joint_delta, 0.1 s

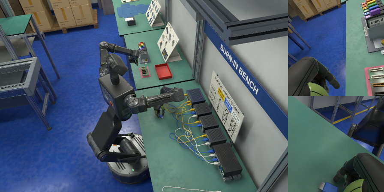R joints 97 26 -128 105 -58 80 74, 290 -178 15, -2 -30 -95, -100 6 0, 19, tips 15 23 124, 15 71 125, 7 44 74, -10 40 66, -22 39 60. L joints 125 64 -129 118 -111 101 -38, 427 406 171, 17 0 -99, 1 -100 0, 9, tips 15 -30 124, 15 -64 125, 6 -43 74, -10 -41 66, -21 -39 60. Torso joints 386. Base. Camera -420 -1200 1498, 35 62 -70, 83 -55 -8

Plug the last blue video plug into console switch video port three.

R499500500500499499500494t499504500i500495500m500500500r500500500l500500500 L500500500500500500500499t500500500i500500500m500500500l500500500 B500500500
